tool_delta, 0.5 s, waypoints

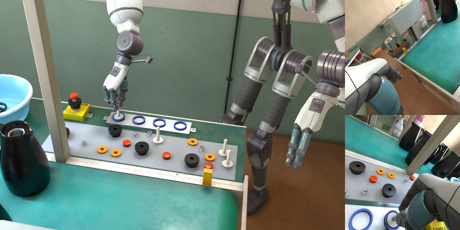R -200 913 1298, 0 100 0, -60 0 -80, 0, tips 21 42 153, 25 70 155, 9 54 83. L 394 741 860, 0 100 0, 51 0 86, 119, tips 21 14 152, 30 -130 154, 6 -130 154. Base. Camera 992, 2 59 80, 100 -3 0

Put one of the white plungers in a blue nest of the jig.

R500500502500500500505t500496500i499504500m500500500 L500500500m500500500 B500500500
